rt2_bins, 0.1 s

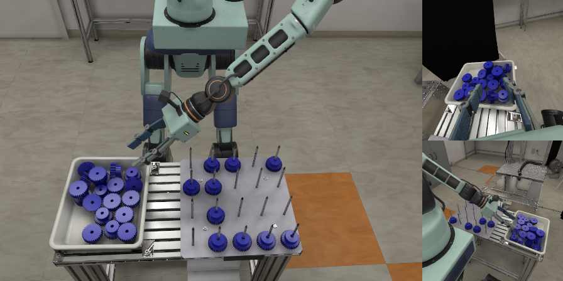R 383 -144 142, 22 -77 -59, -96 -28 0, 57. Base. Camera 958 -6 871, -64 6 -76, 5 100 4

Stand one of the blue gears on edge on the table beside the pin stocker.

0 128 111 118 127 127 128 149 128 128 128
